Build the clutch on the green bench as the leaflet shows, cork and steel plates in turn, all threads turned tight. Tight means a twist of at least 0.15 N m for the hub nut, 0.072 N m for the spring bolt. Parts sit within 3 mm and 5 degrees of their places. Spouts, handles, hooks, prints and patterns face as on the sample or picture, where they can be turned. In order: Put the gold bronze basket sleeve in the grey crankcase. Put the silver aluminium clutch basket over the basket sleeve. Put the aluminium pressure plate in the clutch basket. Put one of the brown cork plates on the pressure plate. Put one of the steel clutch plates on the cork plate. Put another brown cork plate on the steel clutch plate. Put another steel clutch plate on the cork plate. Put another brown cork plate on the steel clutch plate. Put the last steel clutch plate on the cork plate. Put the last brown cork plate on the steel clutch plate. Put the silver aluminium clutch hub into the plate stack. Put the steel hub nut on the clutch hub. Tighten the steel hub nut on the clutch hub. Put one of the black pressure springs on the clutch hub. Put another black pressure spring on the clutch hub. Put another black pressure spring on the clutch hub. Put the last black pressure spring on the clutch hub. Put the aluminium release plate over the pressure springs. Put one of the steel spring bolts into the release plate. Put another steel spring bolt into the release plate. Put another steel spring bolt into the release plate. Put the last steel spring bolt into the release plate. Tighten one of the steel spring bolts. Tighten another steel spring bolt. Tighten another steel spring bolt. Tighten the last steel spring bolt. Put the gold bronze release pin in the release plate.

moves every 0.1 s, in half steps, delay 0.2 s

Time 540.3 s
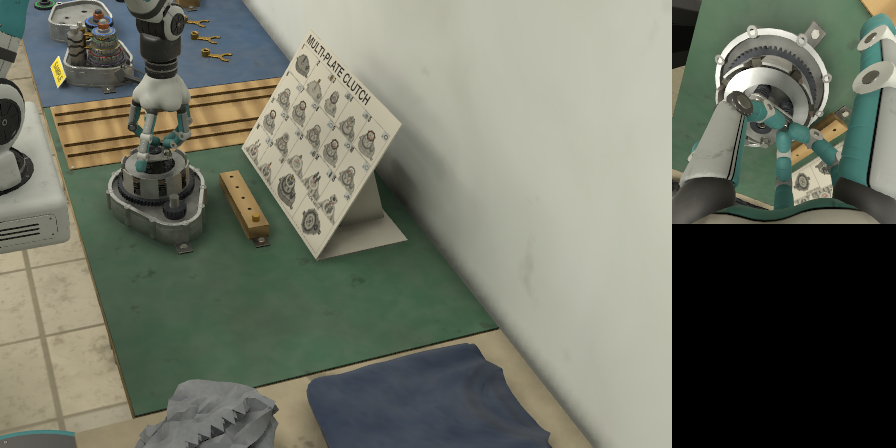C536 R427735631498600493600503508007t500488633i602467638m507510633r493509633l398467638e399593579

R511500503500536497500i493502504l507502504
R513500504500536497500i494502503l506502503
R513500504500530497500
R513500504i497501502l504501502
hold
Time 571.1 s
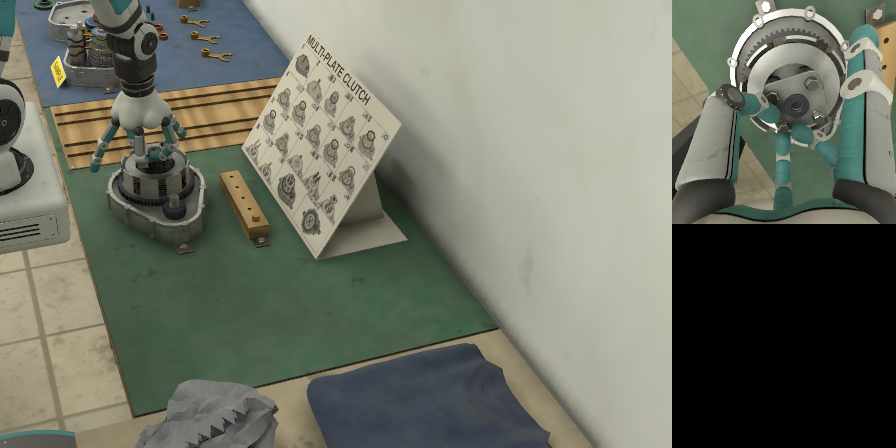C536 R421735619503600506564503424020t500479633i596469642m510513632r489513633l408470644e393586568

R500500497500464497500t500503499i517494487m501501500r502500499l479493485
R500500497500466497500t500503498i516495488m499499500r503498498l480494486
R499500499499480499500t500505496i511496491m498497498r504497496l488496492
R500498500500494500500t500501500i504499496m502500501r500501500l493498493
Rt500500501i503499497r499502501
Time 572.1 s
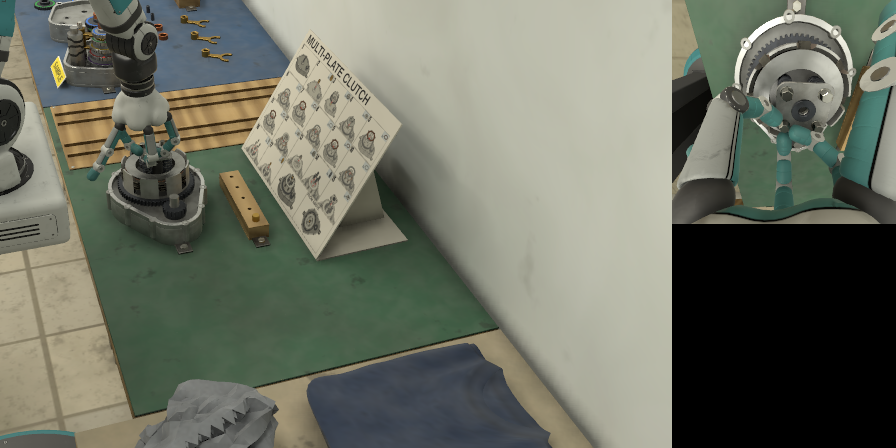C536 R421735619502600507587501450015t500484633i612464630m507512632r491513633l391465633e393586568

Rt500505500m501500500r503496500
Rt500503498m499497498r502497498l496499496
R499502499t500509492i496501504m495491493r506492492l498499499
Rt500515485i494502505m491486487r510487486l501500501
Rt500517483m490485485r511486484l504501504
R503500497t500518483i494502505m490485486r511485484l506502505
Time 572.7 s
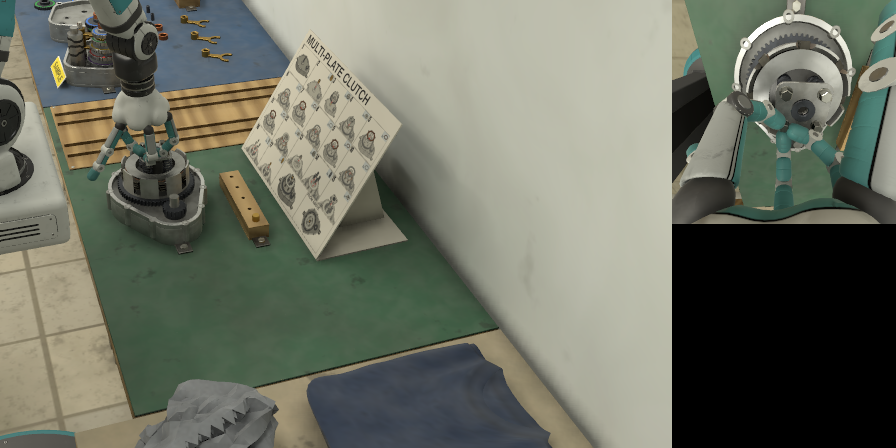C536 R421735619502600507587501450007t500488633i611464631m506510632r493510633l391465633e393586568

R504500496500502500500t500517485i494502505l506502505
R507500496501514501500i494502504l506502505
R507500496500528503500i494502504
R508500497500534503500i494502504m490486486
R511500497501536501500t500517484i493502504
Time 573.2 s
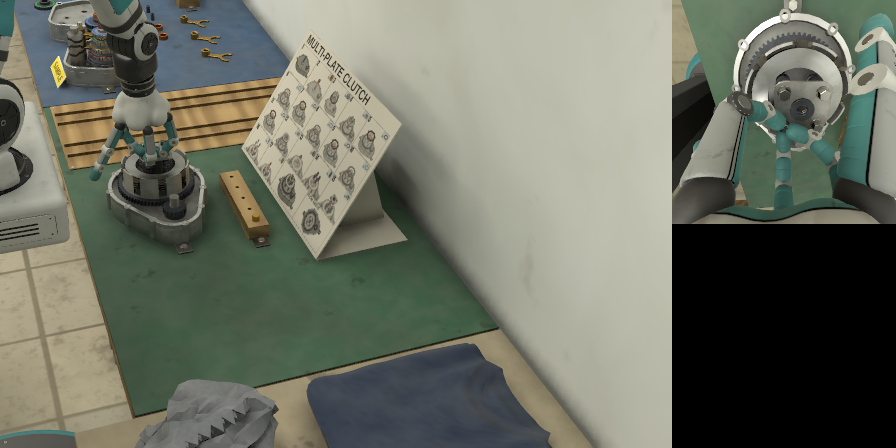C536 R421735619502600507583502444006t500489632i601467639m506509632r493509633l398467639e394586568

R511500497501538501500
R514500497501536501500
R513500499501522501500i495502502m490488487r511487486
R513500499i495502502m490487486r511487485
hold
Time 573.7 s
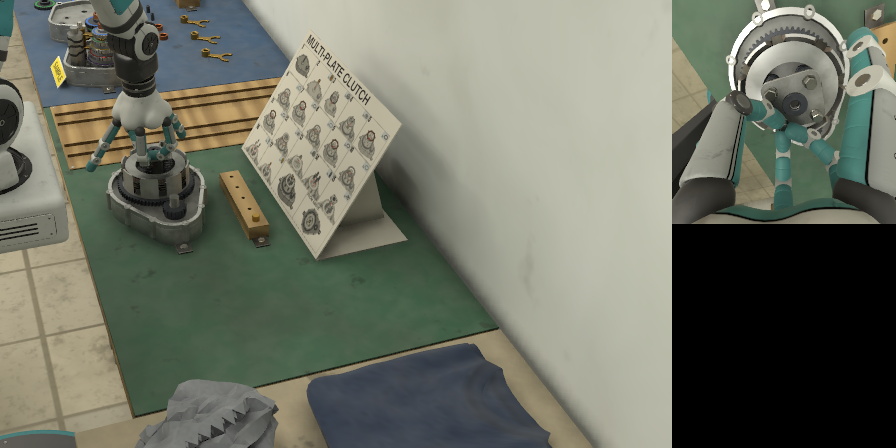C536 R422735619503600506562503422006t500488633i594469643m505507632r493508633l400467640e394586568

hold
R507500499t500510492i500500501m495493493r506493493
R503500500t500501500i501500499m499500500r501500500
R499500501t500499500m500501500r500501500
R496500501t500499500i501500499m500501500r499501500
Rt500499500m500501500
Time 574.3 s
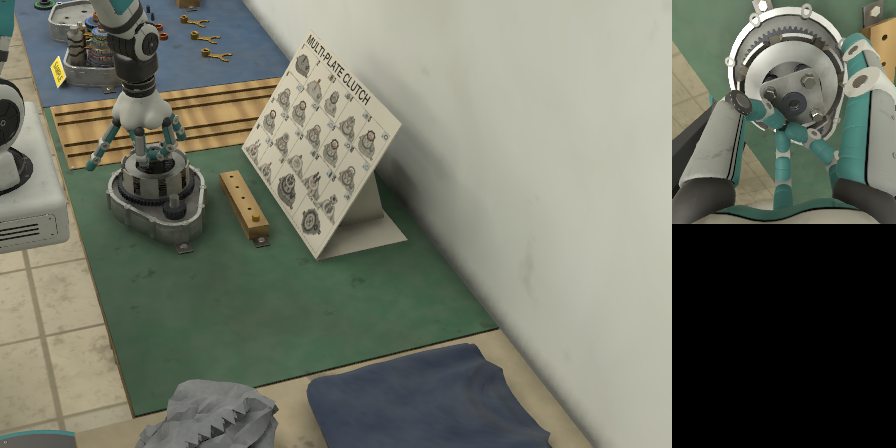C536 R422735619503600506561503421007t500487633i590471645m506508632r493508633l400467640e394586567

Rt500498499m501500499r499501499
Rt500495500m502502499r498503500
Rm502502499
R499500499500498500500t500496500m502502499r499502500
R500500497500486500500t500499500
R500498497499472499500
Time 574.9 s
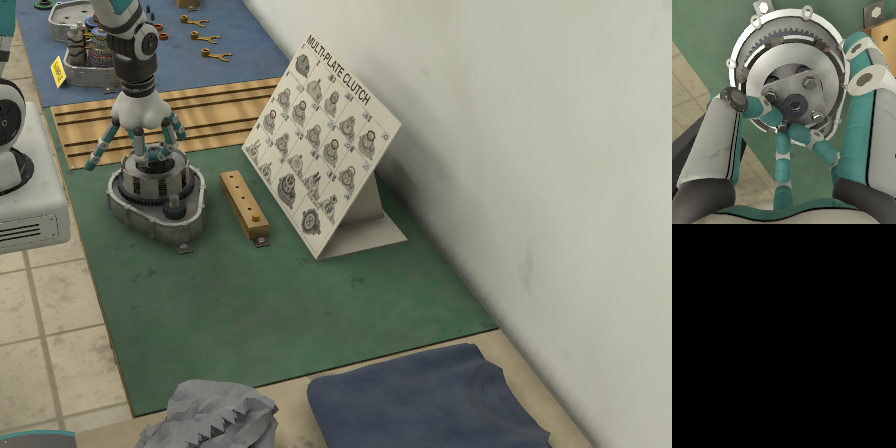C536 R421735619502600506561504421014t500483632i591471644m508511632r490511633l400467640e394586568

R500498497500466497500t500502501m500500501
R499498499500464497500i505498498m500501501r499502501l497499498
R500498497499464499500t500502500i513495493r500502500l493498495
R500498497499468499500i514495491
R500500497500480497500i512496491
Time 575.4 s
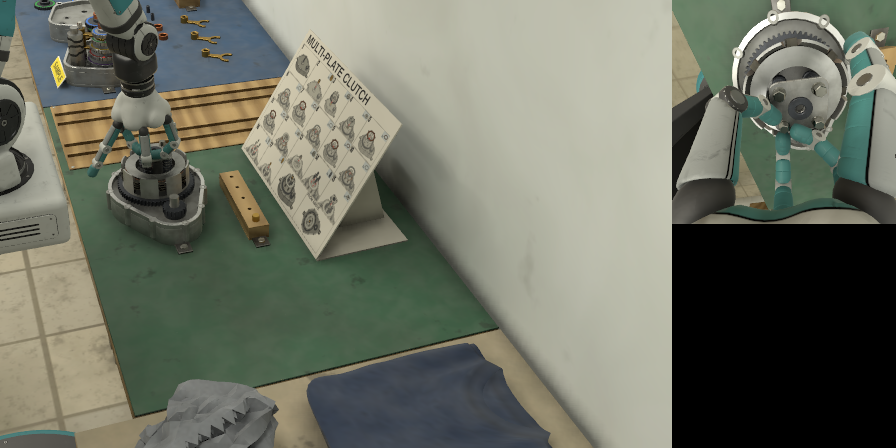C536 R421735619502600507578502438016t500483633i592470643m509512632r490512632l400467640e393586568

Rm502500500l496499496
Rl496499496
Rm503499501
Rt500502500i505498496m502498501r501499500l492497493
Rt500505500m500496501r503496500
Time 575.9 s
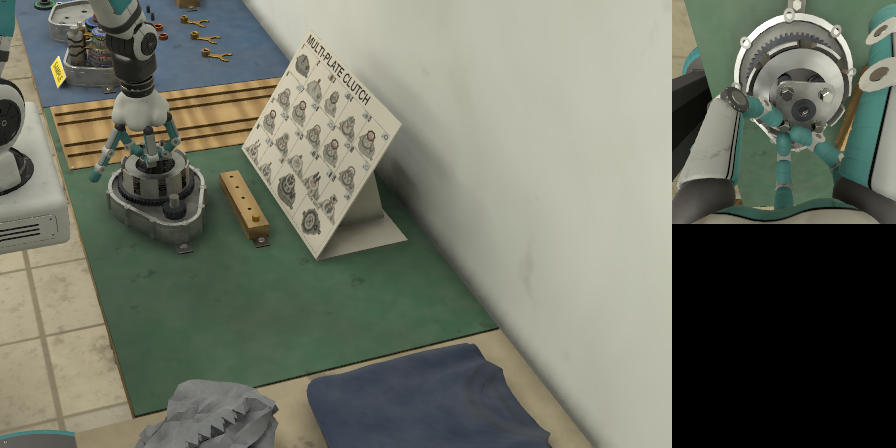C536 R421735619503600506587501450016t500484633i608465633m507514632r490513632l395466636e393586568

Ri504499497m499495500
Rt500505500m499495500r503496500
Rt500501500m498495500r503496500
Rm501499499r501500499
Rt500507494i497501503m497493494r504495495l502501501
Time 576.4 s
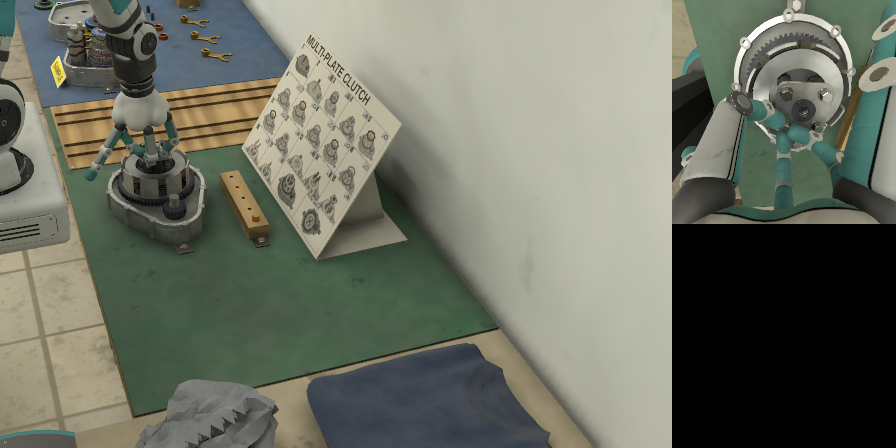C536 R421735619503600506587501450008t500488633i613463629m506511633r493510633l387463629e393586568

Rt500514487i494502505m493489488r508490489l504502504
Rt500518483i494502505m491485485r510486485l506502505
R503500497i494502505m491486486r510486486l506502505
R504498496500502503500i494502505m491485486l506502505
R507498496500514503500i494502505l506502505
R508500497501528501500i494502504l506502504
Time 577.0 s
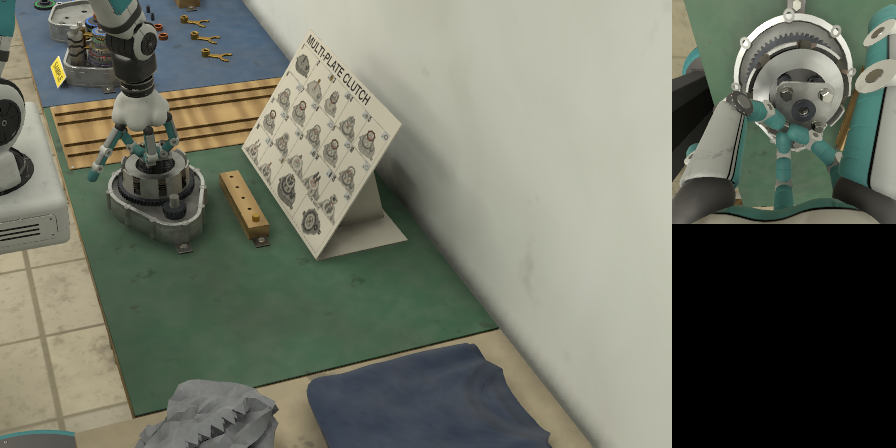C536 R421735619503600506587501450008t500488633i607465634m506510632r493510632l393465634e393586568

R510500499501536501500t500519483i494502504l506502504
R513500499501538501500i495502503m490487486l505502503
R513500499501538501500i494502503l506502504
R516500499501534501500m490487486l506502504
R516500499501522501500i495501503
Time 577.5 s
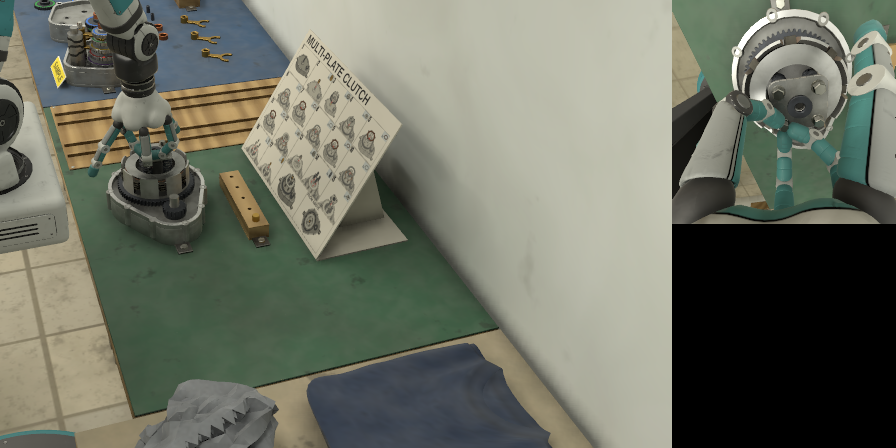C536 R421735619502600506573503432007t500488633i598468641m507508632r494509633l401468640e394586568

Ri495502503
hold
Ri498501501
R513500499t500515487m493491490r507490489
R508500500t500506496m497497497r503496497
